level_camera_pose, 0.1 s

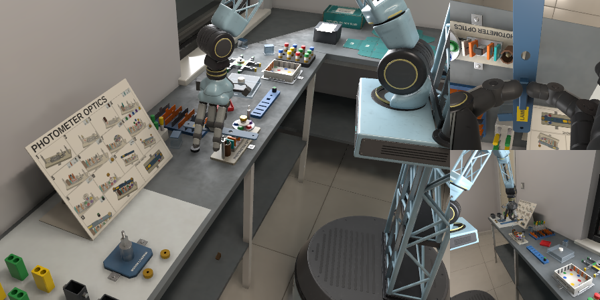R -31 745 1190, 0 100 3, -32 3 -95, 4, tips 0 -16 159, 30 103 172, 0 12 161, -30 110 169. Base. Camera 888, -1 58 82, 100 1 0
R492686547500600503468503405004t500500500i500500500m500500500r500500500 B500500500

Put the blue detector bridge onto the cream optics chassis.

R495686553500600504500504400000t500514491i500497502m500479487r500496502
